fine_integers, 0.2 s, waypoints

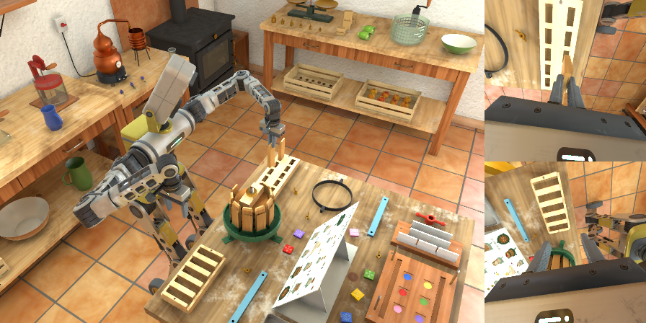R 341 -292 352, 0 0 -100, -100 0 0, 58. L 389 345 210, 0 0 -100, -99 11 0, 10. Base. Camera 1005 -924 1358, -39 63 -67, 86 50 -3
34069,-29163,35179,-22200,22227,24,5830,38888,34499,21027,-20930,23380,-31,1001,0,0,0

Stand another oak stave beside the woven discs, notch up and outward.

34081,-29154,35178,-22141,22310,-36,5830,38734,22838,23027,-18171,25600,-5,0,20,0,5
